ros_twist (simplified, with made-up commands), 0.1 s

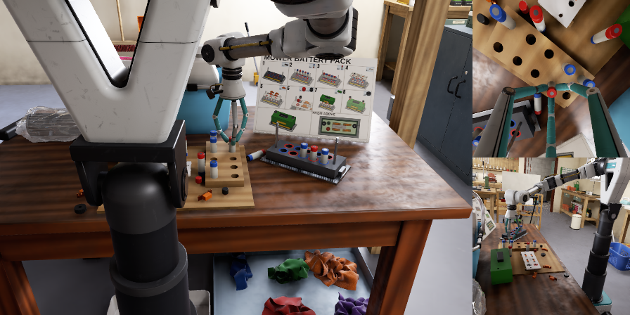R 643 -112 72, 0 0 -100, 98 21 0, 19, tips 0 -14 200, 14 9 199, -14 8 200. Base. Camera -447 -154 596, 88 2 -47, 3 -100 0

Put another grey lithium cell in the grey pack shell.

twist: {linear: {x: 0.000, y: 0.000, z: 0.000}, angular: {x: 0.00, y: 0.00, z: 0.00}}
gripper: {position: 0.003}
thumb: {thumb_x: 0.000, thumb_y: 0.018, thumb_z: -0.016}
index: {index_x: -0.026, index_y: -0.015, index_z: -0.016}
middle: {middle_x: 0.040, middle_y: -0.020, middle_z: -0.022}
cmd_vel: {linear: {x: 0.000, y: 0.000}, angular: {z: 0.00}}
